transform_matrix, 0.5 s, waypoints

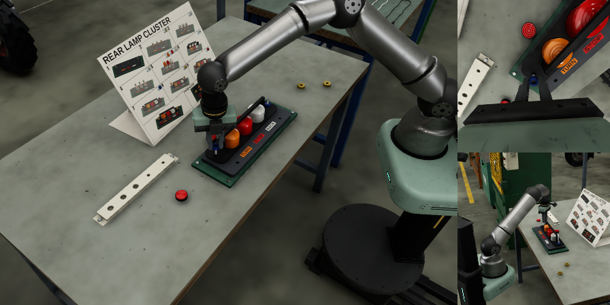R 651 115 82, 0 0 -100, -98 -22 0, 19. Base. Camera 566 834 810, 4 -69 -73, -100 -7 1
matrix: 0.221 -0.975 -0.003 0.651 -0.975 -0.221 0.000 0.115 0.000 0.003 -1.000 0.082; gripper: 0.019
base: 0.000 0.000 0.000

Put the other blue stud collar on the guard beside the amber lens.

matrix: 0.219 -0.976 -0.004 0.651 -0.976 -0.219 0.000 0.114 -0.001 0.004 -1.000 0.076; gripper: 0.009
